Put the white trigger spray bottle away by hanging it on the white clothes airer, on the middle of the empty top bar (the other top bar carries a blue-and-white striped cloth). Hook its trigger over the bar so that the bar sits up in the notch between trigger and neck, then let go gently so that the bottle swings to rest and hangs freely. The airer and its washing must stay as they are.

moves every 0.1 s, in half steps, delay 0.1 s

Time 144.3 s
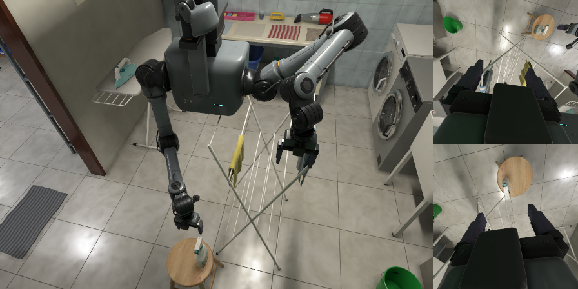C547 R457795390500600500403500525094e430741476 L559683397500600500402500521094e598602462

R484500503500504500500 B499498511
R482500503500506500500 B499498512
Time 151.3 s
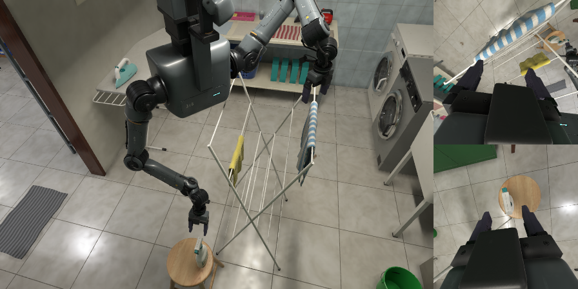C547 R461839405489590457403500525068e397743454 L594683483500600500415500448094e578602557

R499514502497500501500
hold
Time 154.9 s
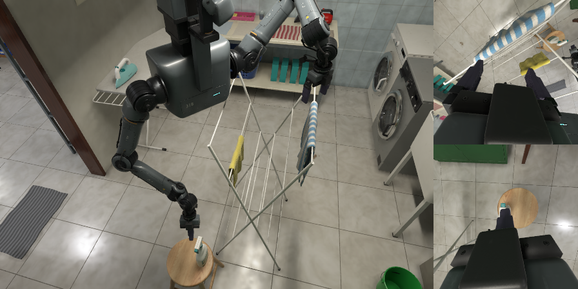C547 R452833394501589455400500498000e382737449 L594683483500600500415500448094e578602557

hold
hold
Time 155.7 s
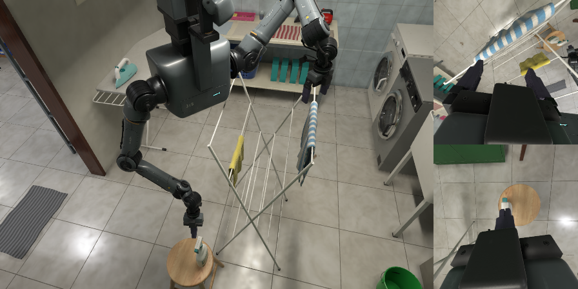C547 R458839401495589455401500512015e391741452 L594683483500600500415500448094e578602557

R520524531500520500540
R513516518499514502538
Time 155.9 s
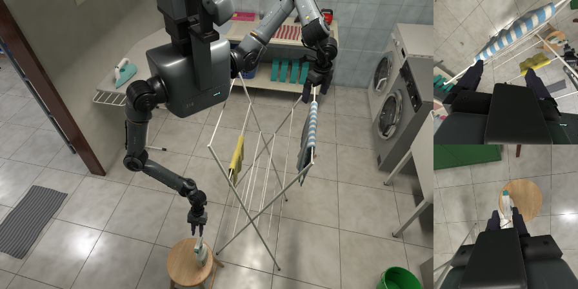C547 R461842405491589456402500521051e396743454 L594683483500600500415500448094e578602557

R508510511499508502500
R504504504500504500500
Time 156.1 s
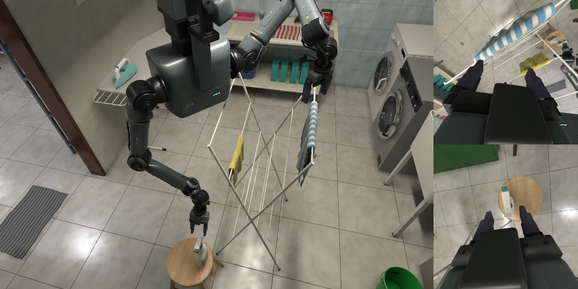C547 R462843406489589456403500524067e399744454 L594683483500600500415500448094e578602557

hold
hold
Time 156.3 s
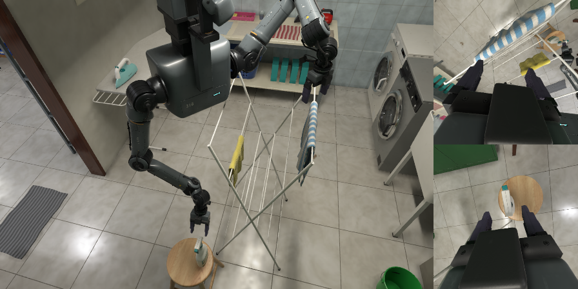C547 R461843406489589456403500524067e399744454 L594683483500600500415500448094e578602557

hold
R496522494500500500495
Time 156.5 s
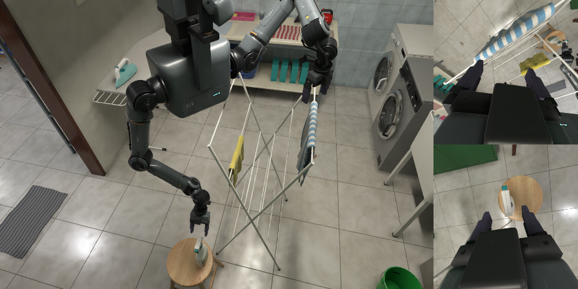C547 R461843406489589456403500524067e399744454 L594683483500600500415500448094e578602557

R494546486
R496562482500502500500
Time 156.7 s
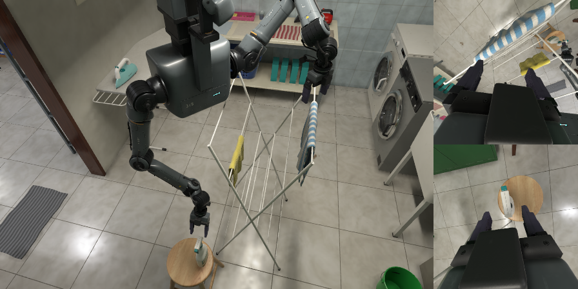C547 R461848405489589456403500524067e402745455 L594683483500600500415500448094e578602557

R494570481
R496566487
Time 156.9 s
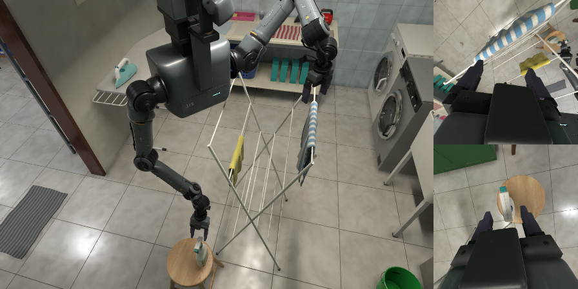C547 R460858402488589456403500525062e408746455 L594683483500600500415500448094e578602557

R496554494
R497542496
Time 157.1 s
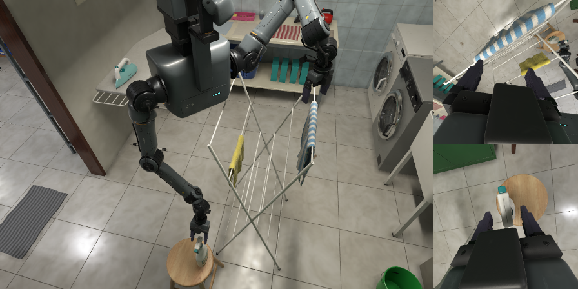C547 R460862402488589456403500525062e415746454 L594683483500600500415500448094e578602557

R499530497
R500514500
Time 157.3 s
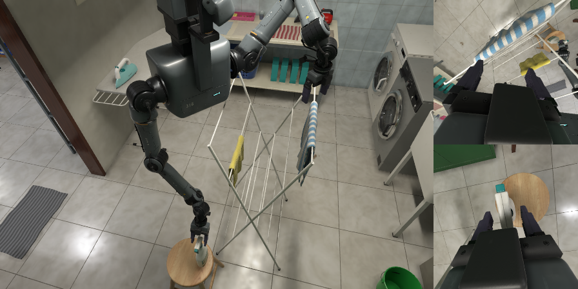C547 R460866401488589456403500525062e419746454 L594683483500600500415500448094e578602557

hold
hold
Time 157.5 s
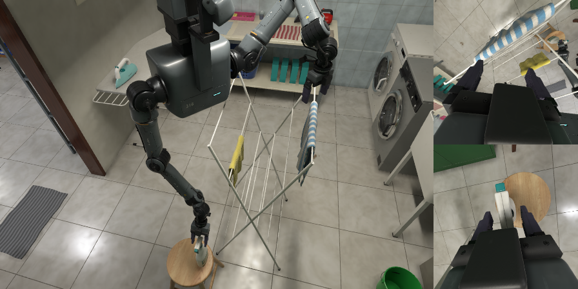C547 R459866401489589456403500525062e419746454 L594683483500600500415500448094e578602557

R498500499500500500460
R500500500500500500460
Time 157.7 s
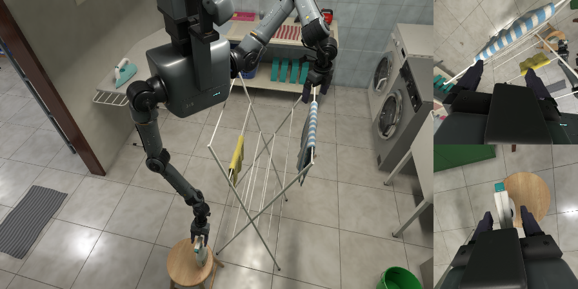C547 R459866401489589456403500525062e419746454 L594683483500600500415500448094e578602557

R500500500500500500460
R500500500500500500460
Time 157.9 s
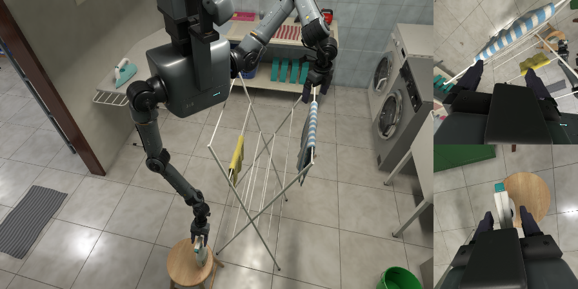C547 R459866401489589456403500525038e419746454 L594683483500600500415500448094e578602557

R500500500500500500460
R500500500500500500469
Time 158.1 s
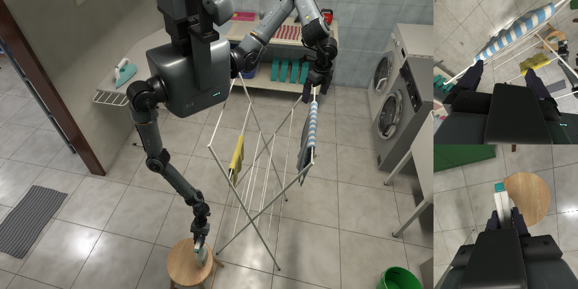C547 R459866401489589456403500525028e419746454 L594683483500600500415500448094e578602557

hold
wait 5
R500486500e478498495
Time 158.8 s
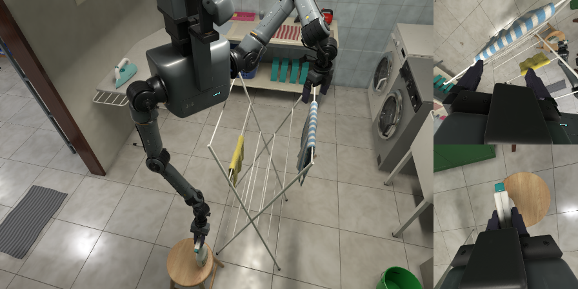C547 R459866401489589456403500525028e419746454 L594683483500600500415500448094e578602557

R498470499
R495448493
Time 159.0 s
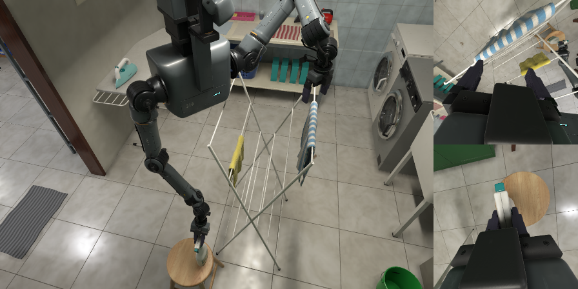C547 R459864402488590457403499525028e415746453 L594683484500600500415500448094e578602557

R492428489496498498500
R486412484496488498500
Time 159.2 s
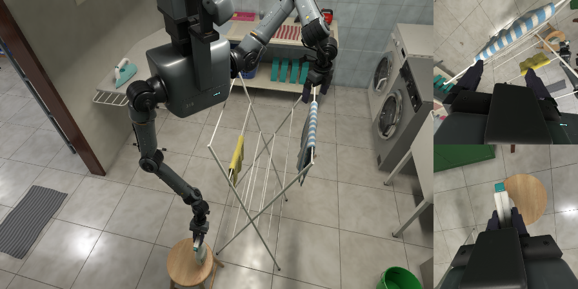C547 R458854401490590457403500523028e407746454 L594683484500600500415500448094e578602557

R477404479498476499500
R472402475498468499500e394464475
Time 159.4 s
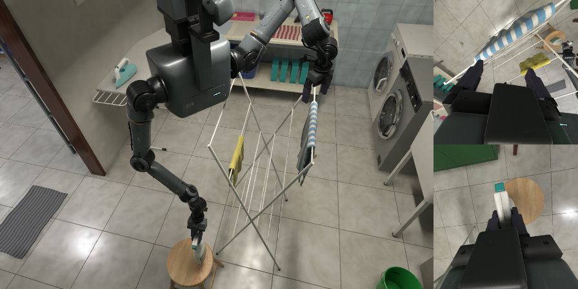C547 R456846399493590457401500516028e395743453 L594683484500600500415500448094e578602557

R474404476496466498500e400456472
R475402474496466500500e408450474
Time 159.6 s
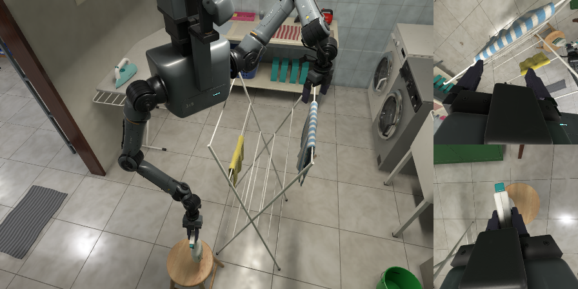C547 R452833396501590456400500500028e384738450 L594683483500600500415500448094e578602557

R474402476496466500500e415446477
R477400475496468498500e423444479
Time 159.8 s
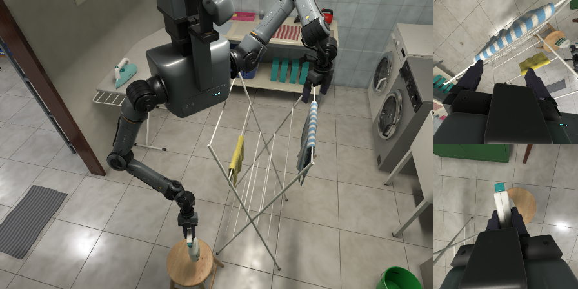C547 R449823394506590456401500487028e374732448 L594683483500600500415500448094e578602557

R477400475496468498500e429442480
R479400476496468500500e437440479
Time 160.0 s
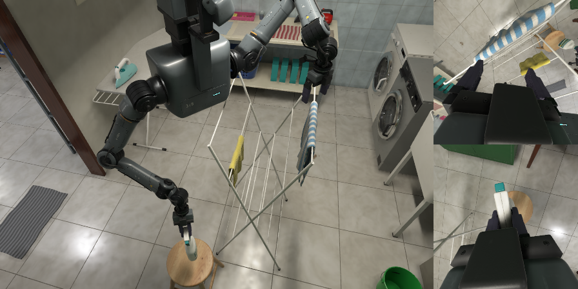C547 R447812392512590458403500475028e366726446 L594683483500600500415500448094e578602557

R480400474496470500500e445438476
R480398472496470498500e452434471
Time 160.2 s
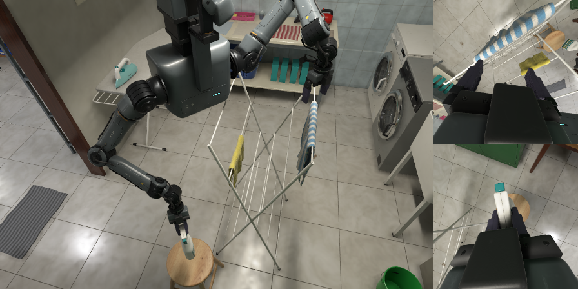C547 R445801390516590459407500464028e360719444 L594683484500600500415500448094e578602557

R483398471496470498500e455430464
R483398471496470498500e464426457
